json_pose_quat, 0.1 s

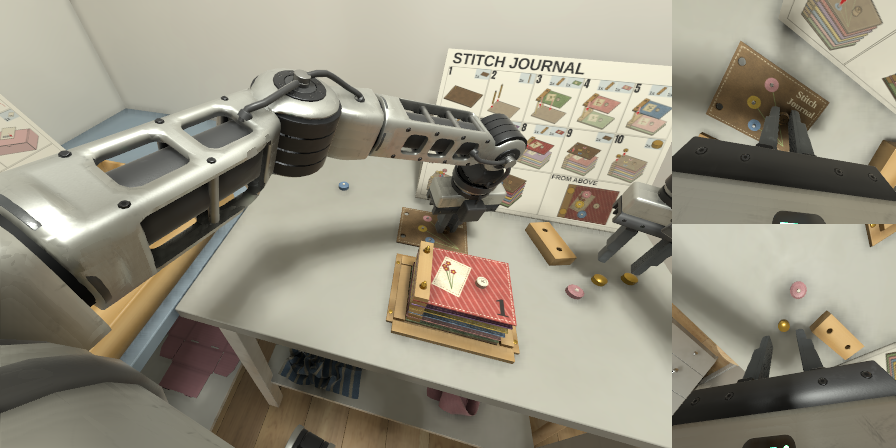R 564 -259 63, 0 0 -100, 15 99 0, 34. L 569 6 19, 15 8 -98, 50 -87 0, 14. Base. Head 25 46. Camera 113 34 438, 63 30 -72, 43 -90 0
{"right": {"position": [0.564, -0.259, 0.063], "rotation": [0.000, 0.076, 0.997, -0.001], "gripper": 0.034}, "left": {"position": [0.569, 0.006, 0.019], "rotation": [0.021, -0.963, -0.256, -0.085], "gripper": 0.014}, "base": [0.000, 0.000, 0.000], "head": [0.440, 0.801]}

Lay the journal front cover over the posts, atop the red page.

{"left": {"position": [0.569, 0.006, 0.026], "gripper": 0.000}}
